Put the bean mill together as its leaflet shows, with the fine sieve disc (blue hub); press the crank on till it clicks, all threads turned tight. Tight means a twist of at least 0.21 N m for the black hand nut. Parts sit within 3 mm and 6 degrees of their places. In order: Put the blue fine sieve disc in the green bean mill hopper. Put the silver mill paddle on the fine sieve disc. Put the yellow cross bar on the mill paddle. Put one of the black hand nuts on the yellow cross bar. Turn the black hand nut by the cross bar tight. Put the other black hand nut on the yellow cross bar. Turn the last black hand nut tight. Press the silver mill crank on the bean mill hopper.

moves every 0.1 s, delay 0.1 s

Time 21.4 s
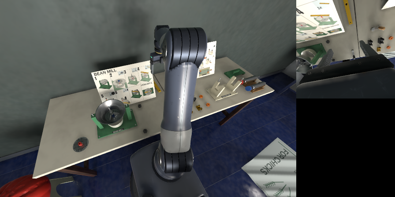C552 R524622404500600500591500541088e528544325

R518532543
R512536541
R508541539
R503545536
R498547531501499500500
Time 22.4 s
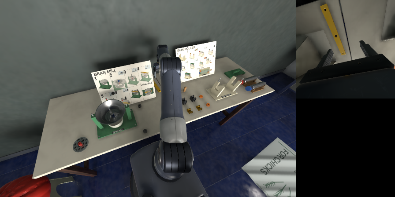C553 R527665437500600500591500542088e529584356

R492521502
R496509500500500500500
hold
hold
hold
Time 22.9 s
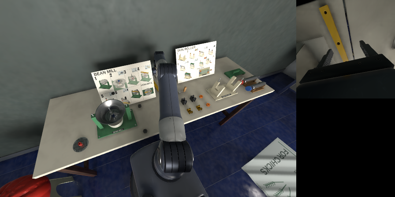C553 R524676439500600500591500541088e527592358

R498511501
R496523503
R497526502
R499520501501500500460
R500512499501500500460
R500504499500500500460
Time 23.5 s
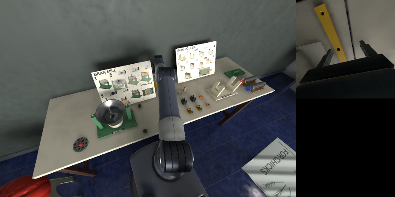C553 R523686440500600500591500541087e526599360

R500500499500500500460
R500499499500500500460
R501499499500500500460
R501499500500500500460
R501499500500500500460
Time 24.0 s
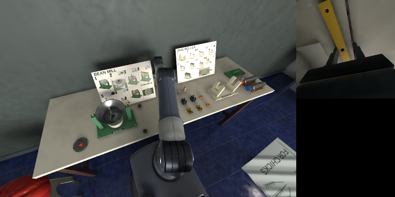C553 R522687440500600500591500541042e526600360

R500499499500500500467
hold
hold
R500483499
R501466499500499500500
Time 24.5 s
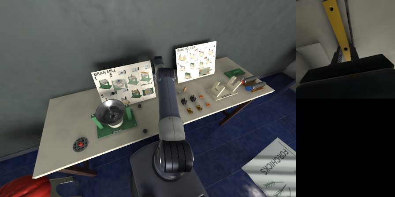C553 R523686440500600499591500541026e526599360

R502451499501496500500
R503447497500493500500
R505443496500490500500
R507443495500488500500
R509444493499488500500
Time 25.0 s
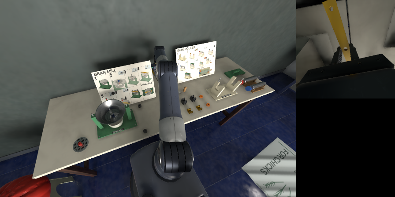C553 R524660439500600500585500552026e528583355

R510445491499487500500
R511447487500487500500
R511448483500487500500
R510448478500487500500
R507451473499487500500
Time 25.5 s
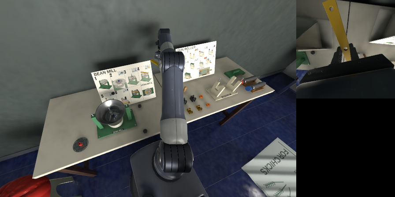C553 R530631433500600500570500572026e530567347

R502456466499487500500
R496462461500487500500
R488469456500487500500
R481476453499487500500
R474482453499487500500
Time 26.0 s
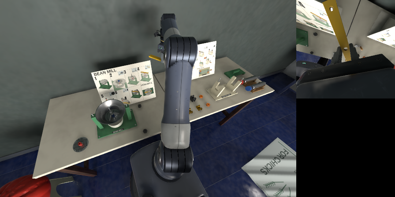C552 R529612416500600500552499585026e529549331

R470488454500487501500
R466493456500487501500
R464496457499487500500
R462498458499487500500
R461500460500487500500
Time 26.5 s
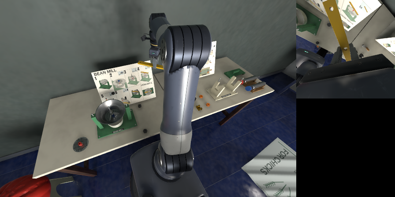C552 R512607392500600500530500595026e524535309

R460502461500487500500
R460504462499487501500
R460506464499487501500
R459508465500487500500
R458510466500488500500
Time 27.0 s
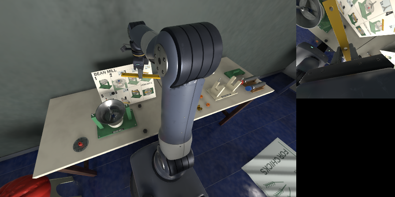C552 R488609369500600500503500600026e520530293

R458511467500488501500
R458513468500487501500
R459515468499487500500
R459518469499487500500
R460521471500487501500
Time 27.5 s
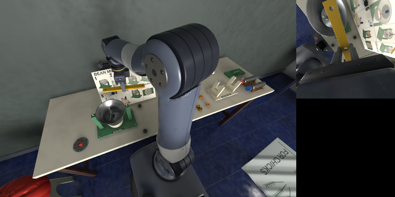C552 R465617351501600500479500598026e514530289

R461524472500490501500
R466526475500493501500
R474524481
R483519487
R492510493
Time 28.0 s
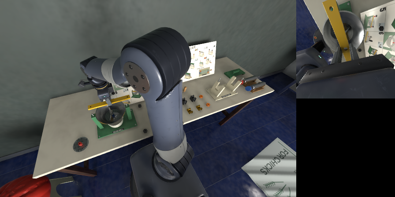C552 R448629338500600501466500594026e506532291

hold
hold
hold
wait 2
R501499501
hold
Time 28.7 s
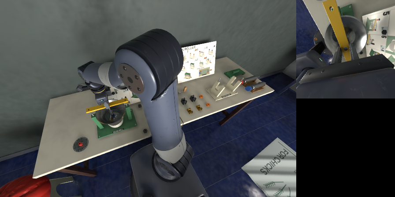C552 R446631337500600500466500594026e505532291

hold
hold
R501506500500499500500
R501513501
R501516501
R501514500
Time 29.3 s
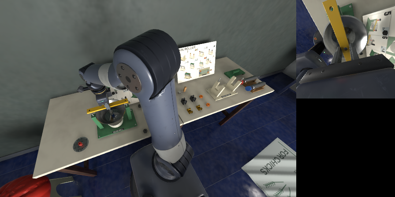C552 R446635337500600500466500594026e503533293

R501513500
R501512500
R501511500
R501511500
R501510500
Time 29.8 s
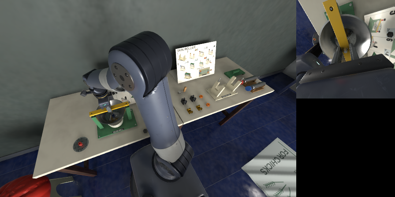C552 R446642337500600500466500594026e501534295

R501509500
R501505500
hold
hold
R501500500499500500510
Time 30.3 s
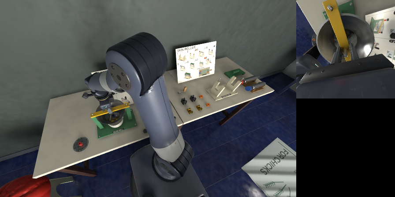C552 R446646337500600500466500594026e499535296

R501500500499500500509
hold
hold
R501491500500500500515
R501476500
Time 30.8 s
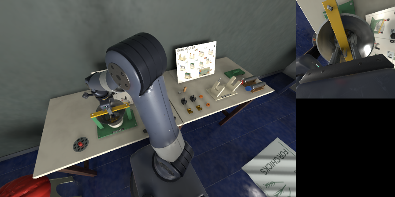C552 R446644337500600499466501594037e500535296

R503467499
R507467498
R518475495500497500500
R533485490500493500500
R545496486500489500500
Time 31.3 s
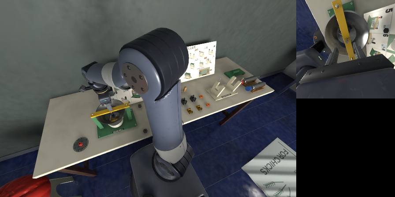C552 R454631335500600500461500592050e510530288

R550506484500485500500
R550516483500483500500
R545526483500483500500
R539534484500483499500
R534540486500483499500
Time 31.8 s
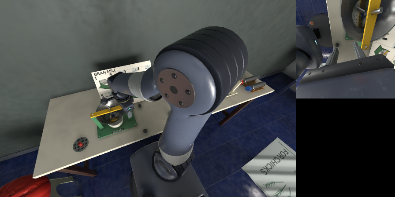C552 R478641327500600500435500576050e522527280

R531545488499484500500
R528547490499484500500
R526546491500483500500
R526545492500483500500
R524539494500488500500
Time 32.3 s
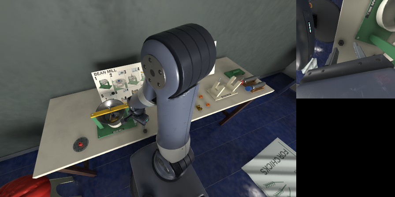C552 R493667322500600499415500553050e514531294

R519530495500494500500
R512518497
R505507499501499500500
hold
hold
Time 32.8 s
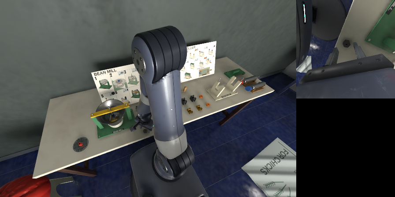C552 R499675320500600500412500547050e510535304

R501500500
R501506501500499500500
R500517503500496500500
R500524504500495500500
R500523502
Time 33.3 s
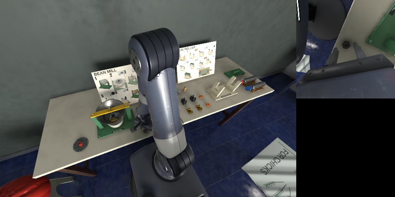C552 R499680321500600500410500544050e507537308

R500516500500500500460
R500507500500500500460
R501502500500500500460
R501500500500500500464
hold
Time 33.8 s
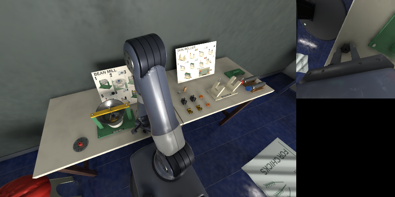C552 R499686322500600500410500543028e502543316

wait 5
R500500499
hold
hold
hold
R500486500500497500500
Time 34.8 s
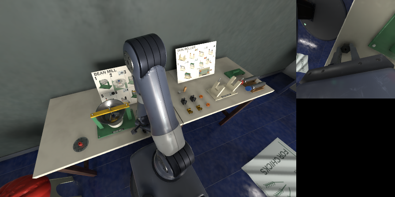C552 R498686321500600500410500543028e502543316

R499470500500493500500
R496458500500489501500
R492454500500485500500
R487453500500483500500
R481454501500482500500
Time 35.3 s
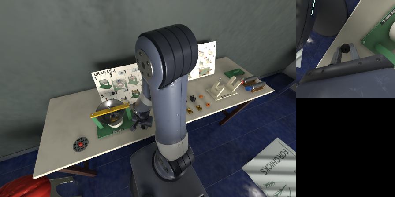C552 R495665322500600501402500522028e516530292

R476456501499482500500
R472458502499482500500
R468461502499483500500
R465464502499483500500
R461467502500482500500
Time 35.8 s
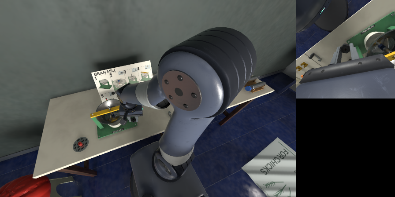C552 R481645322500600500400500492028e523527279

R459470502500482501500
R457474503499483501500
R455478504499483500500
R453484505500483500500
R452491506500483501500
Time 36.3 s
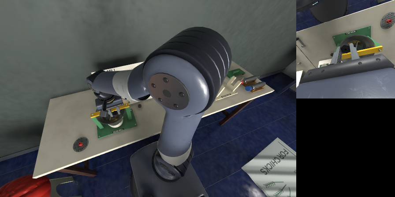C552 R455629323501600500410501457028e515528282

R451499507500482501500
R451505509500482500500
R453511509500483501500
R458514509500484501500
R468512508500487501500
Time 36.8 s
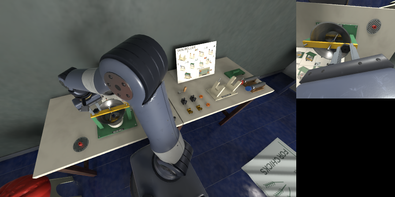C552 R429633327501600500428500431028e495536291

R478509505500491501500
R489504503500496501500
R497501501
hold
hold
hold
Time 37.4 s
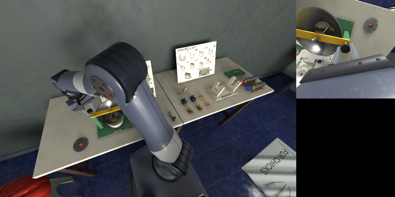C552 R423635329500600500434500425028e490539293

hold
hold
R502499500
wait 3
R501504499
R502510498
R502511498
R501509499
R501507500
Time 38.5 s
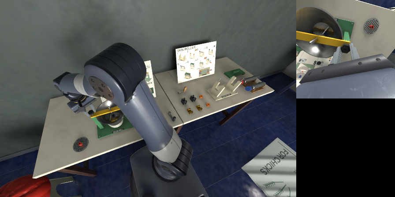C552 R423639328500600500434500425028e489539294

R501506500500502500500
R501503500500512500500
R502501500500525500500
R502500500500539500500
R502500500501550500500
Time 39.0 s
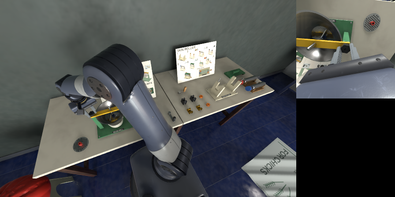C552 R423641328500600500417500444028e488540294

R502500500501555500500
R502500500501556500500
R502500500501556500500
R502500499501556500500
R502500499500555500500
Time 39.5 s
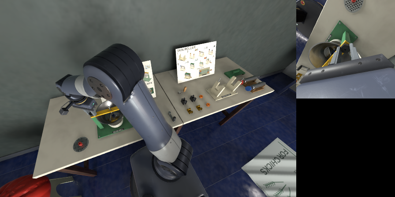C552 R423641328500600500405500533028e488540294

R502500499500555500500
R502500499501556500500
R502500499501556500500
R502500499501557500500
R501500499500556500500
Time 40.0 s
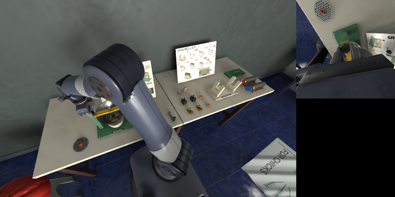C552 R423641328500600500490500600028e488540294

R501500499501555500500
R501500499501556500500
R501500499501557500500
R501500499501557500500
R501500499501555500500
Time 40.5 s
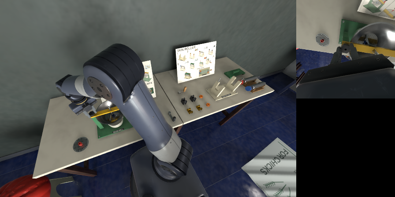C552 R423641328500600500575500566028e488540294

R501500499501555500500
R501500500500556499500
R501500500500556499500
R501500500501556500500
R501500500501556500500
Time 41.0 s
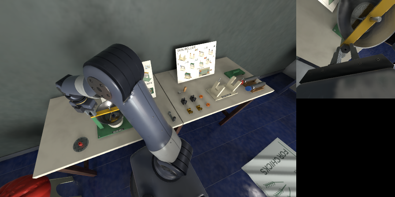C552 R423642328500600500591500459028e488540294

R501500500501555500500
R501500500501556500500
R501500500501557500500
R501500500501554500500
R501500500501545500500
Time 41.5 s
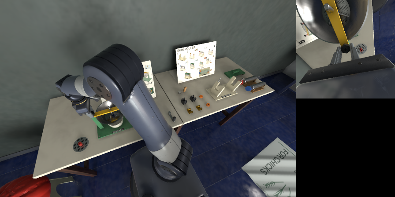C552 R423642328500600500511500401028e488540294

R501500500501533500500
R501500500501518500500
R501500500500506500500
hold
hold
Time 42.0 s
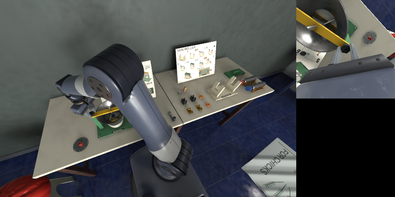C552 R423642328500600499470499404028e488540294

R501500500500482500527
R501500500500463500500
R501500500500452500500
R502499500500447500500
R502499500500445500500
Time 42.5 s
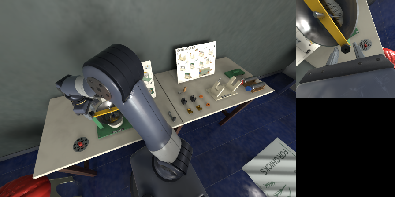C552 R423642328500600500515500401051e488540294

R501499500499445500500
R501499499499444500500
R501499500499444500500
R501499500499444500500
R501500500499444500500
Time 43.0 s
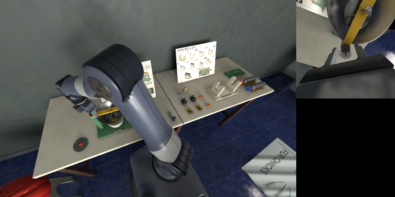C552 R423642328500600500596500473055e487540294

R502500500500445501500
R502499500500444501500
R502499500499444500500
R501499500499445499500
R501500500500445500500
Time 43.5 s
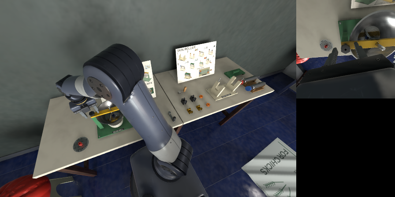C552 R423642328500600500572500569055e488540294

R501499499500444500500
R502499499499444500500
R501499500499444500500
R501500500499444500500
R501499500500444500500
